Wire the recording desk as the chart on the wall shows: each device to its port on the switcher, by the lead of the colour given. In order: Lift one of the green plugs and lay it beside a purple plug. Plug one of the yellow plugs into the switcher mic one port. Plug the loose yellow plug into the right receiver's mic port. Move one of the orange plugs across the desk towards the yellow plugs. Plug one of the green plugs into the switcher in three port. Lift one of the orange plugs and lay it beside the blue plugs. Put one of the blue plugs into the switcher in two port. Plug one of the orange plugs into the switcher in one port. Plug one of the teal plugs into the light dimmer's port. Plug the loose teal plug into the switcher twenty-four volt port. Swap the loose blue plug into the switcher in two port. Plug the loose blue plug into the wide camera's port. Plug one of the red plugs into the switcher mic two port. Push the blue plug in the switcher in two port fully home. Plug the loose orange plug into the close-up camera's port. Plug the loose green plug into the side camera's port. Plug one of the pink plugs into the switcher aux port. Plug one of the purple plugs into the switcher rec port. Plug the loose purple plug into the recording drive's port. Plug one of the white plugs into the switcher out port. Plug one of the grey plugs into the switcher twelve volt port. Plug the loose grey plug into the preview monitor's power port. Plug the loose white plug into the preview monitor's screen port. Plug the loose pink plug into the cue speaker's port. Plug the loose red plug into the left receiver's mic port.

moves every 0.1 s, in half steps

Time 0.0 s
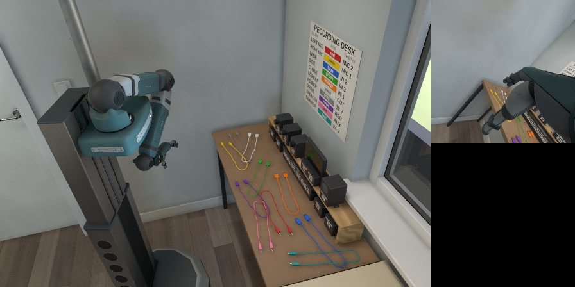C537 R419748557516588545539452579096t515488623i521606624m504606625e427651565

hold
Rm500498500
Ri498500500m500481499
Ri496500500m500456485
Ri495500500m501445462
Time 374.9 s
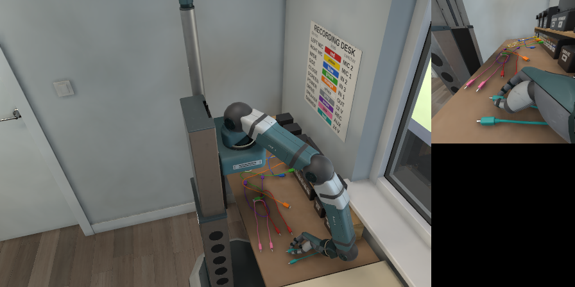C537 R553800452426567494492500600000t516537624i518558625m507544564e567689452

R503442503487504501500t501513496i500487495m500501498
R507448506479510503500t502514495i501484494
R508466508470514503500t502516494i502483493
R510484509469516503500t503518493i503482493
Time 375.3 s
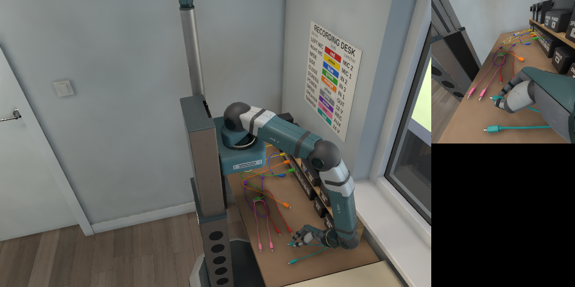C537 R554791453424564488499517598000t516537624i516558625m507545563e571674451

R510492509469518503500t502515495i502485495
R510494509469520503500t502509497i502490497
R508494508467522500500t501507498i501492498
R509494506469522499500i501492497
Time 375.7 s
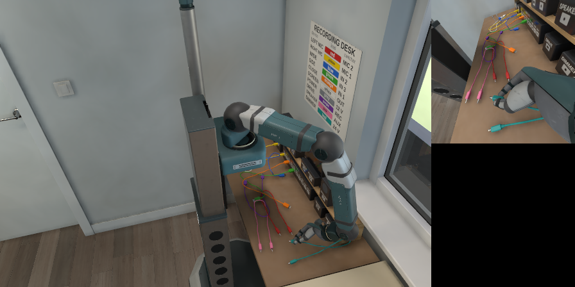C537 R557790455421560485513540591000t517536624i516559626m507545563e573667453

R511494505469522499500
R511494507469524499500
R509494506472526498500
R509494506472526498500
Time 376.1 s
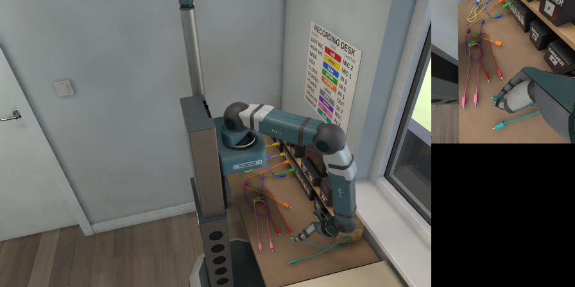C537 R559788457419557486528558576001t517536624i516558625m507545563e574660455

R509494506474526496500
R509494506474526496500
R509494504475528494500
R507492506477528495500
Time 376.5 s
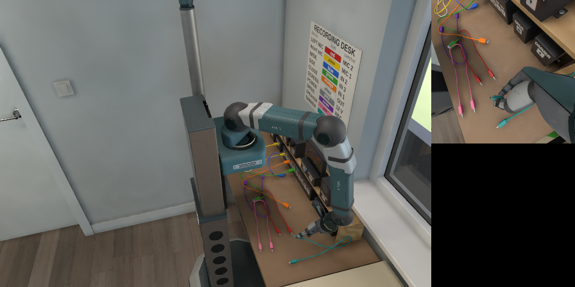C537 R561787459419558492544570557001t517536624i516558625m507545563e574654456

R507492504477530493500
R509494506477530493500
R509494504479530493500t501509497i502491497
R507492504481530492500t500508498i501492498
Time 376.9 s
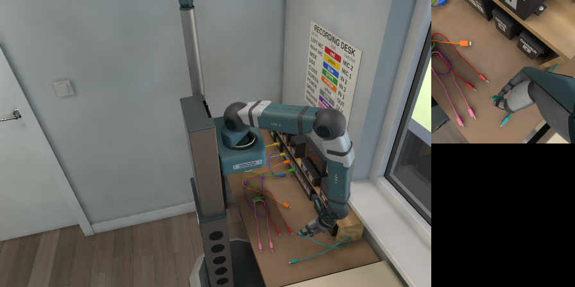C537 R563786460421561500557575534000t517536624i516558625m507545563e573648458

R507492504481532492500
R507492506482532490500
R507494506482532490500
R509496506484532490500
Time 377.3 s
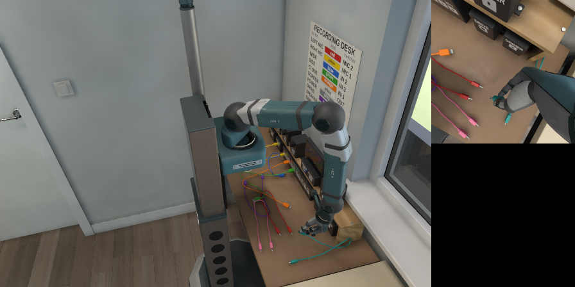C537 R565785462426567510568573508000t516536624i516559626m507545563e572642459

R507496506484532488500
R507496506484532488500
R507496506486532489500
R507498506487532487500
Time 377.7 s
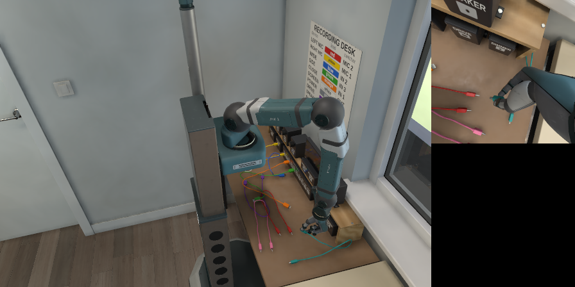C537 R567784463436574519573567484000t516536624i516559626m507545563e571639459

R507498506489532487500
R507500506489532485500
R504502507489534485500
R504502507491534486500
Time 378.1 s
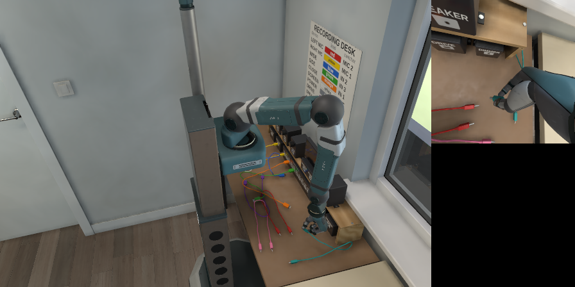C537 R569785465450582527572557461000t516536624i516559626m507545563e571637460

R507502506492532484500
R507502506492532482500
R504504507494532482500
R504506509494532482500
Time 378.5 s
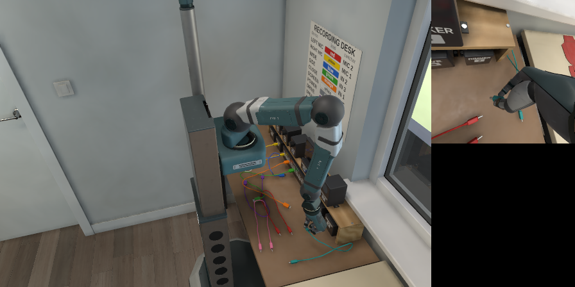C537 R571786466467589532567546442000t516536624i516559626m507545563e571638460

R504506507496532481500
R504504507496532481500
R504504507497532479500
R504506509499532479500
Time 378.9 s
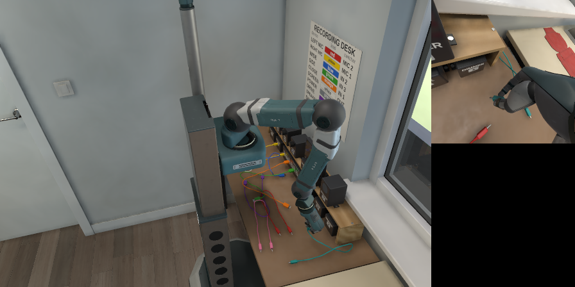C537 R573787468489593535557535426000t516536624i516559626m507545563e573641460

R504508509499532477500
R504508509499530477500
R504506507502530476500t502508497i502490496
R504506507502530476500i502491497
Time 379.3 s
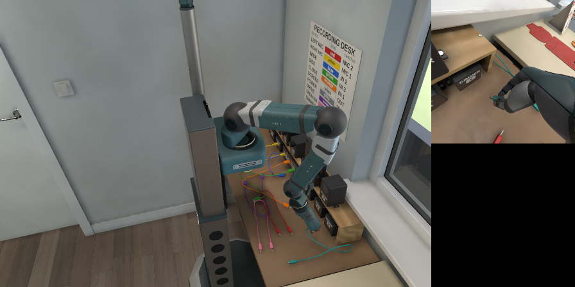C537 R575788470512593535544527414000t517536624i516558625m507545563e575648460

R504508509504528474500
R504508509504528474500t501508498
R504508509506528475500
R504508509506526473500
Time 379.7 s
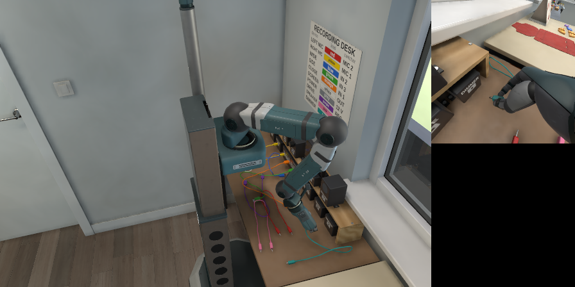C537 R577790472536587533530523407001t517536624i517558626m507545563e577657460

R506510510507526471500
R506510510509524471500t501509497i501491497
R506510510511524472500t501508497
R506512508511522472500
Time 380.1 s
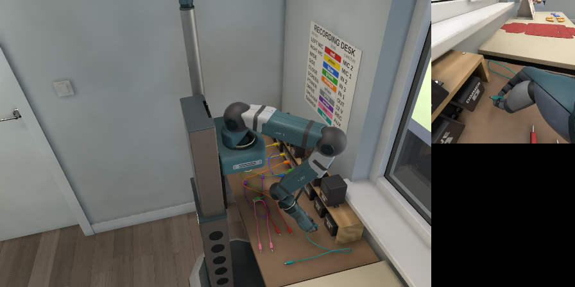C537 R579791474559575530518524405000t517536624i516558626m507545563e579669463

R514516509510518474500
R526522510510512476500i501492497
R530520511506502485500
R529512507501496494500
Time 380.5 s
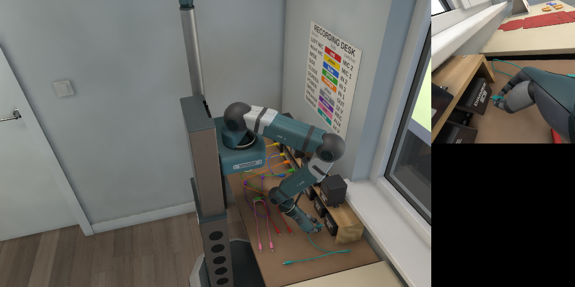C537 R585795476570564530516527405001t517536624i516558625m507545563e580679467

R520504503500496500500
hold
hold
hold
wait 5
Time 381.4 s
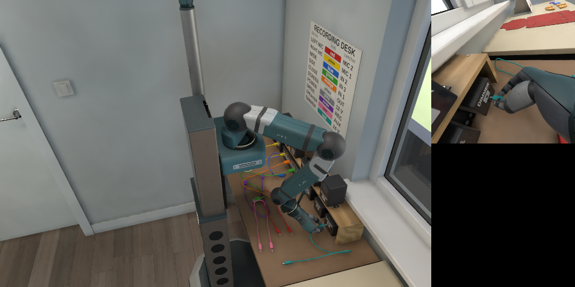C537 R586795476570565531517527405001t517536624i516558625m507545563e581678468

R504500501
R510502500501498502500
R512502501
R512500501501498502500
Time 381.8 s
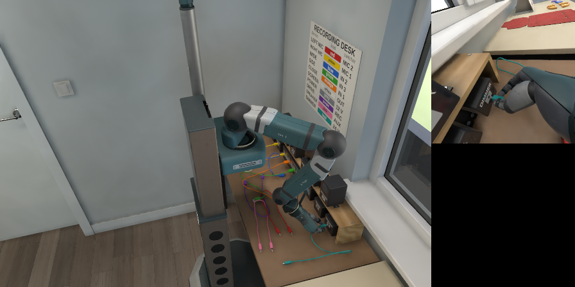C537 R588795476569565532518528406001t517536624i516558625m507545563e582677469

R510500502
R510500502502500500500
Rt500508498i501491497
Rt501510497i502489496
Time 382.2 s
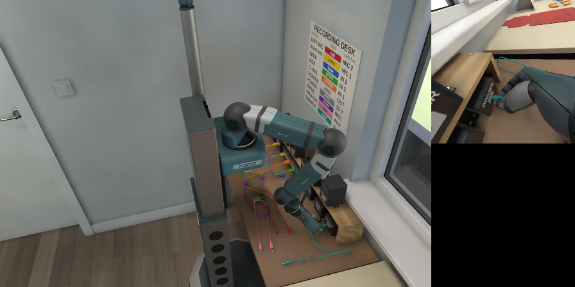C537 R589795476568565533518529406000t516536624i516558625m507545563e582676470

Rt501512497i502487496
Rt502514495i503485495
R504500499500500500500t502516495i503484494
Rt502517494i503482493
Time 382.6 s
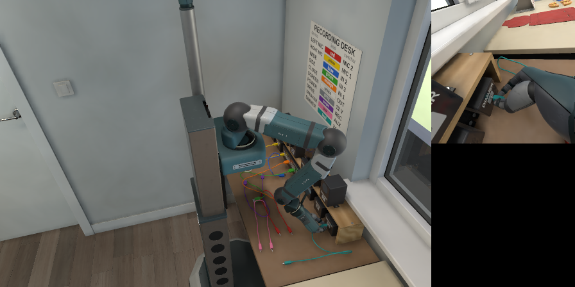C537 R589795476568565533517529406000t517537624i517558625m507545563e582676470

hold
hold
R506500501509508496500t503524489i504475488
R510498502518518492500t503526488i505473487
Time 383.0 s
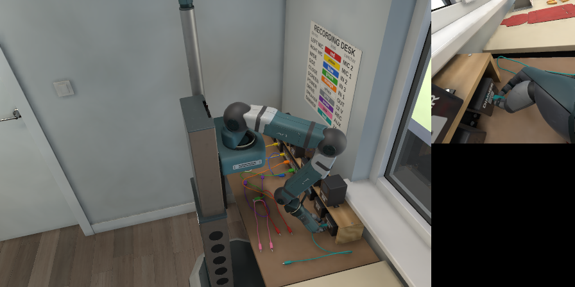C537 R590795477571563533514533407000t516538624i517558625m507545563e582676470

R514500503523520489500
R518500504523520489500t504525489
R521500505521520489500
R524500504521518489500t504525489
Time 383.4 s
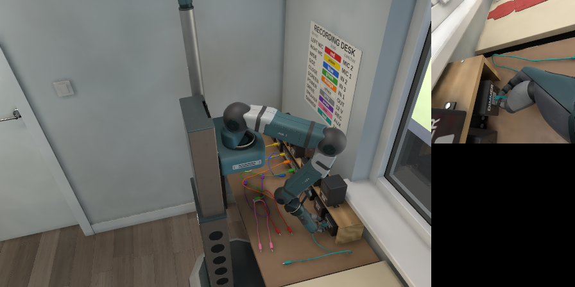C537 R591794477579552531503548412000t513540623i516560626m507545563e583677472

hold
hold
R515502499491492502500
R505500497482484506500
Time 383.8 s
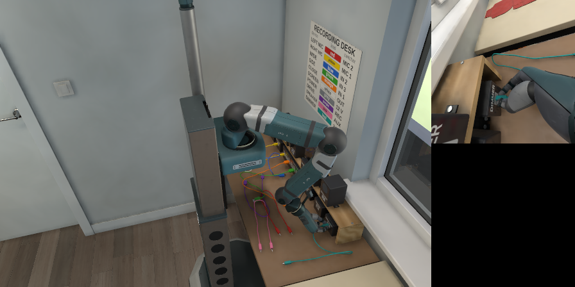C537 R592795477580551531503549413000t511541623i516560626m507545563e583677473

R497500495475478509500
R495500495475478509500
R497500497477480509500t505521491i504474489
R499500498482482508500t504523489i504474488
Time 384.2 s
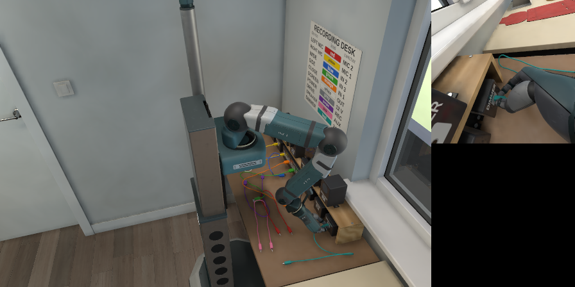C537 R591795477570563533515532407000t514539624i517559626m507545563e583676471

R499500498488488505500t504526488i504473487
hold
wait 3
Rt502513495i502486495
Rt501500500i500499500
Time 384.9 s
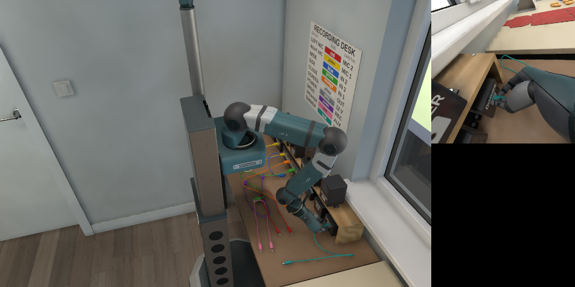C537 R591795476568565534518529406000t514538624i517559626m507545563e582675470

Rt500498500i500502500
Rt500496500i499504500
hold
hold
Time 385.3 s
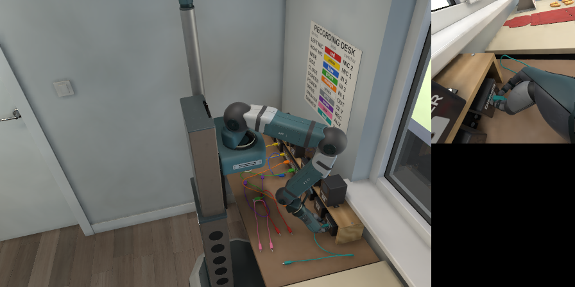C537 R591795476568565533518529406005t514534624i517562626m507545563e582675470

Rt500498500m500499503
Rt501498500i499500499m500499506
R497492497500502500500m499500507
R490480491500504500500t501498501i499500500
